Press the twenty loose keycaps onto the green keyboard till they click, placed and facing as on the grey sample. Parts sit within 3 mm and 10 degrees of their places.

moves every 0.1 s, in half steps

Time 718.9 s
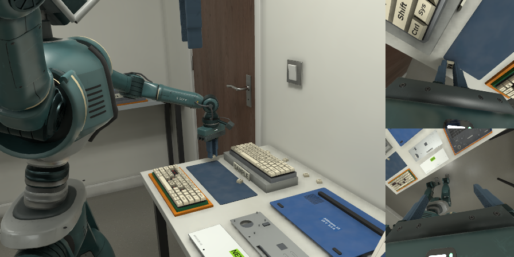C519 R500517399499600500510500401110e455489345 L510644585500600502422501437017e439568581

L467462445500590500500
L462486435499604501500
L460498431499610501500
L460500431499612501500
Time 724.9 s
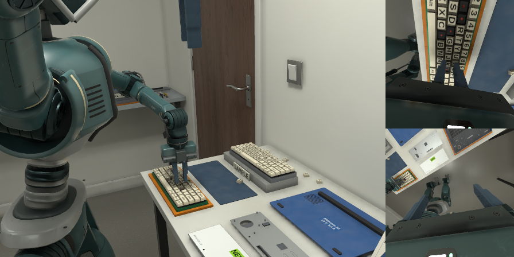C519 R500517399499600500510500401110e455488345 L485640526501600500598499519023e439567581

L629494532500570500500
L632500531500572500500
L632508531500574500500
L624518530501572499500
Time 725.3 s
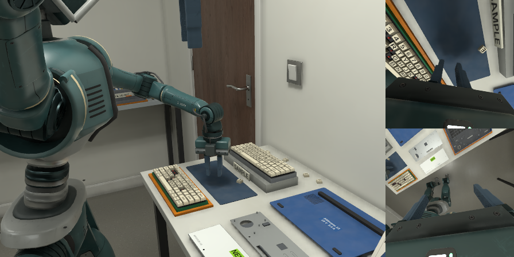C519 R500517399499600500510500401110e455488345 L514640533500600500594500466028e454568574

L604528525501560499500
L580534519501546499500
L547526514500528497500
L521516506500514497500
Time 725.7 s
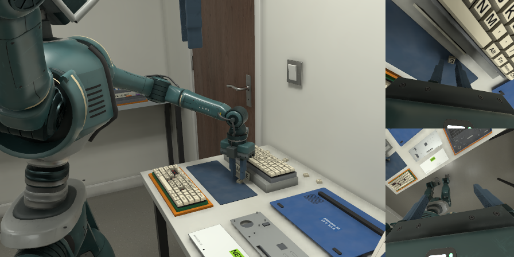C519 R500517399499600500510500401110e455488345 L532646538500600500577500436028e465570565

L506508503
hold
hold
hold
hold
